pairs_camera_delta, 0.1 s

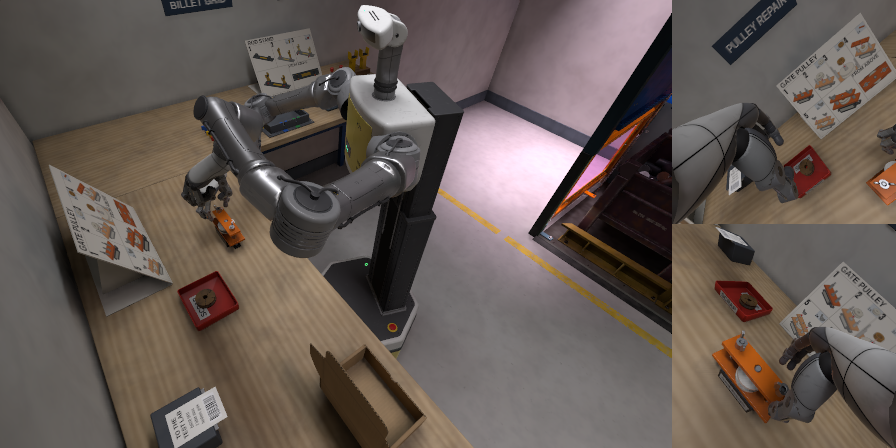R -403 -47 1188, -4 70 71, -55 58 -61, 60, tips 12 13 134, 25 89 135, 7 89 135, -11 44 71. L -324 -58 899, -5 70 72, 86 -34 39, 22, tips 15 -24 122, 17 -78 124, 7 -47 80, -11 -44 71. Base. Camera 938, 4 -70 -72

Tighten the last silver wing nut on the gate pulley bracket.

R: position x=-4 y=+24 z=-25 rotation rx=+0.6 ry=-0.2 rz=+0.0 thumb thumb_x=+0 thumb_y=+0 thumb_z=+0 index index_x=+0 index_y=+0 index_z=+0 middle middle_x=+0 middle_y=+0 middle_z=+0 ring ring_x=+0 ring_y=+0 ring_z=-1 | L: position x=+0 y=+1 z=-1 rotation rx=+0.1 ry=+0.0 rz=+0.0 grip=+1 thumb thumb_x=+0 thumb_y=+0 thumb_z=+0 index index_x=+0 index_y=+1 index_z=+0 middle middle_x=+0 middle_y=+0 middle_z=+0 ring ring_x=+0 ring_y=+0 ring_z=+0 | base forward=+0 left=+0 turn_left=+0.0
